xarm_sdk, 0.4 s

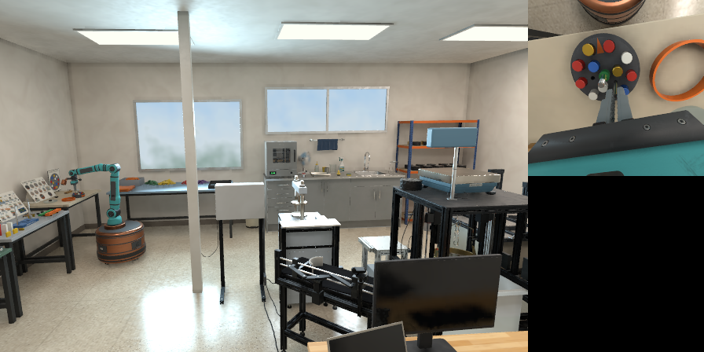R 513 -173 104, 0 0 -100, 16 99 0, 7. Base. Camera -508 4426 897, -33 -93 -16, -94 33 -1
arm.set_servo_cartesian([512.6, -172.6, 104.3, -179.8, 0.1, 170.9])
arm.set_gripper_position(51)
base.move(0.0, 0.0, 0.0)

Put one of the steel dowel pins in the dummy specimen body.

arm.set_servo_cartesian([516.3, -174.0, 83.8, -179.8, 0.1, 170.9])
arm.set_gripper_position(0)
